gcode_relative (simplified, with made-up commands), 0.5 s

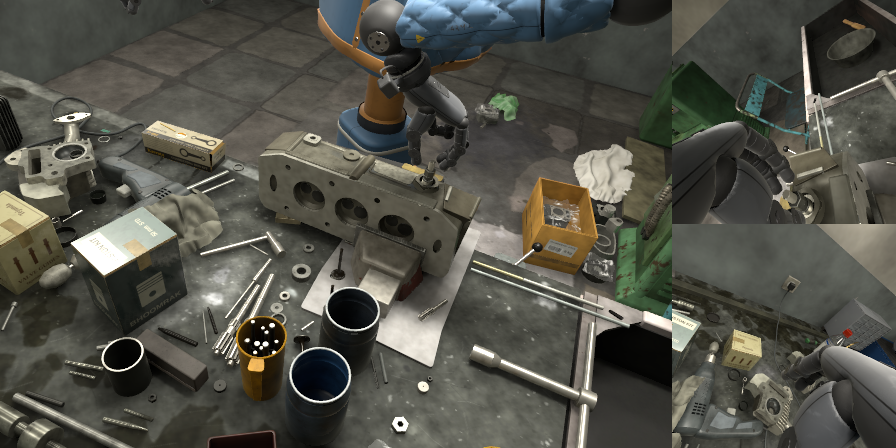R 525 80 366, 0 0 -100, 100 0 0, 96, tips 17 -13 122, 29 106 124, 6 107 125, -18 107 121. L 222 422 207, 0 0 -100, 86 -50 0, 27, tips 17 -24 124, 25 -68 124, 6 -66 125, -13 -40 66. Camera 711 892 647, -42 -61 -68, -87 49 9

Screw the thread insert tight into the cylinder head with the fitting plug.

T1 G91 G1 X-0.9 Y0.1 Z0.3
T2 G91 G1 X-1.1 Y-0.4 Z6.2 A0.0 B0.0 C0.0 S24.1
T2 M100 (thumb) -1.7 -3.4 0.2
